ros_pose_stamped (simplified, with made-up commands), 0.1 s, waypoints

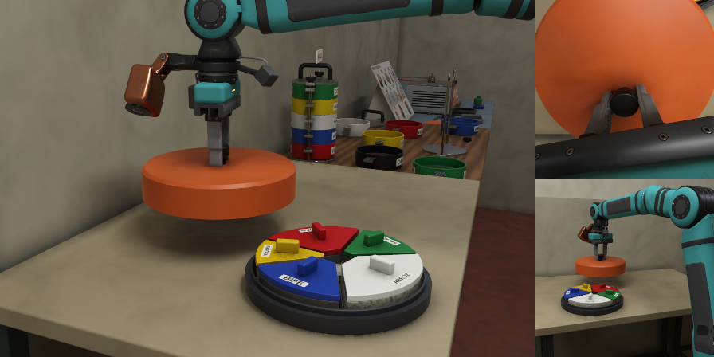R 722 265 142, 0 -1 -100, -34 94 -1, 33. Camera 222 979 354, 48 -83 -28, -87 -50 1
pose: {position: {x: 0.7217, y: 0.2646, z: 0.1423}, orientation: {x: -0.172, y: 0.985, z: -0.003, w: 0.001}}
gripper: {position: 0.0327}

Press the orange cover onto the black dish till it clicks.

pose: {position: {x: 0.6293, y: 0.2899, z: 0.1511}, orientation: {x: -0.175, y: 0.984, z: 0.000, w: 0.001}}
gripper: {position: 0.0000}
